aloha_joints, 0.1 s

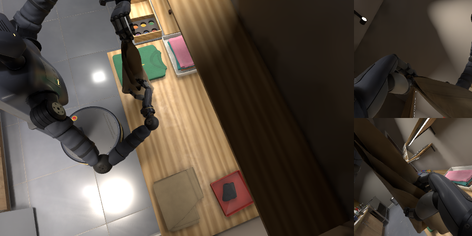R joints 20 50 -13 99 136 -65 4, 459 -186 1149, -44 89 -14, 87 46 18, 45, tips 15 17 124, 21 77 126, 4 76 125, -13 77 121, -27 79 110. L joints 122 15 -104 65 19 63 76, 487 -131 1433, -1 -79 -61, 57 50 -65, 0, tips 9 -53 118, 21 -55 126, 2 -61 127, -12 -49 122, -28 -51 109. Torso joints 766. Base. Camera 371 -701 2136, 20 25 -95, 89 -45 7
[2.130, 0.253, -1.807, 1.135, 0.331, 1.101, 1.331, 0.00, 0.009, -0.053, 0.118, 0.021, -0.055, 0.126, 0.002, -0.061, 0.127, -0.012, -0.049, 0.122, -0.028, -0.051, 0.109, 0.354, 0.874, -0.228, 1.732, 2.382, -1.140, 0.078, 0.46, 0.015, 0.017, 0.124, 0.021, 0.077, 0.126, 0.004, 0.076, 0.125, -0.013, 0.077, 0.121, -0.027, 0.079, 0.110, 0.766, 0.000, 0.000, 0.000]

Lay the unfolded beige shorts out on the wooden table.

[2.131, 0.254, -1.807, 1.135, 0.331, 1.102, 1.331, 0.00, 0.019, -0.077, 0.103, 0.020, -0.032, 0.114, 0.005, -0.044, 0.119, -0.012, -0.050, 0.122, -0.027, -0.051, 0.109, 0.354, 0.874, -0.228, 1.733, 2.382, -1.139, 0.078, 0.35, 0.016, 0.027, 0.123, 0.021, 0.071, 0.125, 0.004, 0.073, 0.125, -0.013, 0.071, 0.121, -0.027, 0.073, 0.110, 0.766, 0.000, 0.000, 0.000]
